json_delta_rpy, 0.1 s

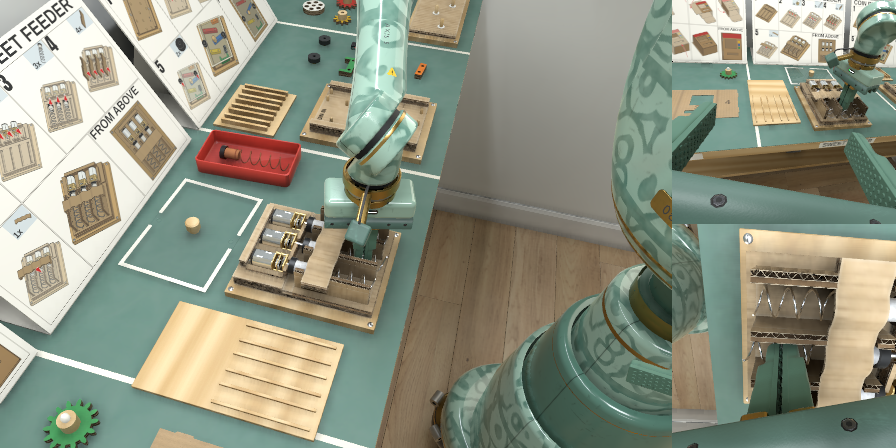R 396 -203 857, 2 -1 -100, 94 -33 2, 1. L 334 163 1036, 61 -75 -24, -79 -61 -10, 110. Base. Camera 611 238 1459, -24 -62 -75, -94 35 2

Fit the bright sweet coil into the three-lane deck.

{"right": {"position": {"x": 1.7, "y": -1.5, "z": -0.3}, "grip": 0.00}}
